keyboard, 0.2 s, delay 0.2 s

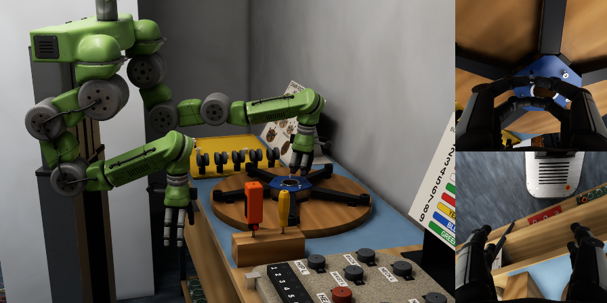R -143 724 1451, 0 100 0, 15 0 99, 126, tips 18 -74 147, 18 74 147, -18 74 147, -18 -74 147. L 239 685 1800, -9 100 3, -39 0 -92, 4, tips 18 11 131, 18 -9 131, -18 -6 130, -18 6 130. Base. Camera 782, 0 32 95, 100 1 0

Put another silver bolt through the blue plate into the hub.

L> x4
